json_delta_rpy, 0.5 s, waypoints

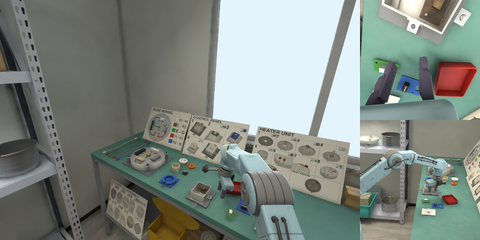R 703 148 915, -2 18 -98, 97 24 2, 40. Base. Camera 32 204 1474, 93 20 -31, 21 -98 0

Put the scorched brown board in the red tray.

{"arm": {"position": {"x": 25.6, "y": 70.4, "z": 0.1}, "rotation": {"roll": 6.9, "pitch": 2.8, "yaw": -34.2}, "grip": 0.25}}
